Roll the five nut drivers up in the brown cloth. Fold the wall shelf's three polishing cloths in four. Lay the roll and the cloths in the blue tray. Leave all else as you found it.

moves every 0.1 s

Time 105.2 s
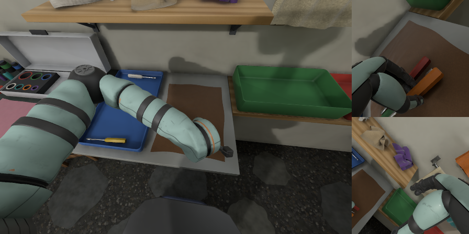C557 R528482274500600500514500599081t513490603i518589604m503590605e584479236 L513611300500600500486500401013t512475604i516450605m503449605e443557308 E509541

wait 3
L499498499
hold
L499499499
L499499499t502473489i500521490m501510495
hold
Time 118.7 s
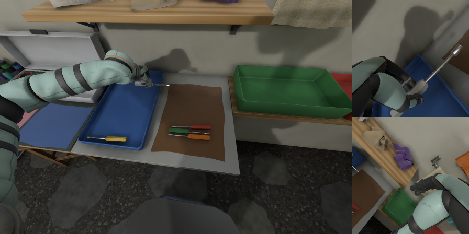C557 R528482274500600500514500599081t513490603i518589604m503590605e585479235 L464598353502599514486514402013t513473604i516448605m504447605e392558291 E509541

L527498461
L525498462
L524498463t501473488i501520492
L524499463
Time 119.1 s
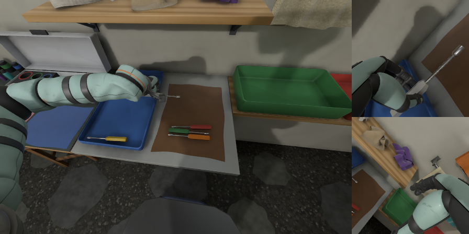C557 R528482275500600500514500599081t513490603i518589604m503590605e585479236 L475598337502599514486514402013t512473604i518448605m504447605e396558294 E509541

L525500460
L525500457i498517493
L525500456
L526501456
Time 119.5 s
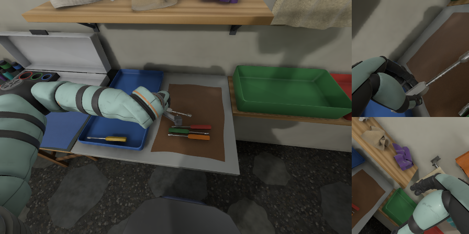C557 R528482275500600500514500599081t513490603i518589604m503590605e585479236 L486599318502599514486514402013t510473604i519449605m504446605e406559300 E509541

L525501458t505472487m500511495
L522502461
L519503465500499500500
L516504471
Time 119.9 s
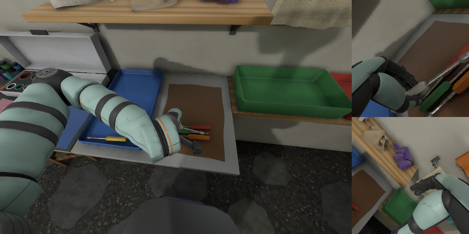C557 R528482275500600500514500599081t513490603i518589604m503590605e585479236 L495601302502599514486515402013t510473604i518449605m504446605e423557306 E509541

L512505478t506472487
L508507485
L503513492
L500518497
